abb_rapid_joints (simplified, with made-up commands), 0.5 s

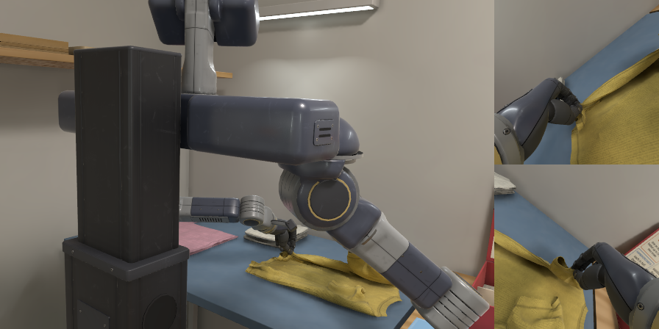R joints 43 52 -84 106 11 -75 57, 553 -124 77, 26 -1 -96, 96 0 26, 0, tips 13 50 120, 21 57 126, 4 56 126, -12 49 122, -28 51 109. L joints 46 53 -96 102 1 -65 68, 559 118 32, 33 0 -94, -94 1 -33, 0, tips 18 -49 121, 16 -60 126, 4 -51 123, -12 -51 122, -28 -53 109. Torso joints 507. Base. Camera -490 -506 484, 79 60 -16, 61 -79 4
T_ROB_R: MoveAbsJ [42.6,52.0,-83.6,105.6,10.5,-74.5,56.6], v10, fine, tool0;
T_ROB_R: g_MoveTo 0.0;
T_ROB_R: Set_thumb [12.7,49.7,119.9];
T_ROB_R: Set_index [20.6,56.7,126.1];
T_ROB_R: Set_middle [4.1,56.4,125.7];
T_ROB_R: Set_ring [-12.4,49.5,121.9];
T_ROB_R: Set_little [-27.8,51.1,108.9];
T_ROB_L: MoveAbsJ [45.5,52.6,-96.2,101.7,1.3,-64.6,68.4], v10, fine, tool0;
T_ROB_L: g_MoveTo 0.0;
T_ROB_L: Set_thumb [18.1,-48.9,120.6];
T_ROB_L: Set_index [15.5,-60.3,125.9];
T_ROB_L: Set_middle [4.1,-50.7,123.3];
T_ROB_L: Set_ring [-12.4,-50.7,121.8];
T_ROB_L: Set_little [-28.0,-53.0,108.9];
Set_torso [507.1];
Set_base [0.0,0.0,0.0];

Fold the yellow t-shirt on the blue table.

T_ROB_R: MoveAbsJ [54.1,43.3,-97.5,115.3,-5.7,-72.8,60.8], v150, fine, tool0;
T_ROB_R: Set_thumb [19.7,71.8,106.7];
T_ROB_R: Set_index [19.5,34.2,116.0];
T_ROB_R: Set_middle [5.1,44.4,119.7];
T_ROB_R: Set_ring [-12.4,48.5,121.9];
T_ROB_R: Set_little [-27.6,52.0,108.9];
T_ROB_L: MoveAbsJ [50.8,48.1,-102.9,104.8,-12.1,-62.4,73.9], v60, fine, tool0;
T_ROB_L: Set_thumb [20.1,-73.4,106.5];
T_ROB_L: Set_index [19.4,-36.2,115.9];
T_ROB_L: Set_middle [4.7,-46.2,121.0];
T_ROB_L: Set_ring [-12.4,-49.8,121.8];
T_ROB_L: Set_little [-28.0,-52.1,108.9];
Set_base [-0.1,0.0,0.0];
